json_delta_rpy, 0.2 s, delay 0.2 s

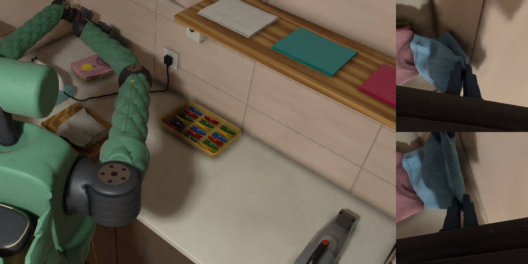R 1120 164 178, 72 -30 -62, 50 -39 77, 7. L 1187 250 177, 46 -64 -62, 50 -39 78, 7. Base. Camera -601 -528 1340, 73 11 -68, 22 -97 8

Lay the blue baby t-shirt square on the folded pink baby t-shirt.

{"right": {"position": {"x": -5.7, "y": 5.0, "z": -1.6}, "rotation": {"roll": 0.4, "pitch": 0.8, "yaw": 0.0}, "grip": 0.05}, "left": {"position": {"x": -6.0, "y": 4.3, "z": -1.8}, "rotation": {"roll": 0.7, "pitch": 0.8, "yaw": -0.1}}}
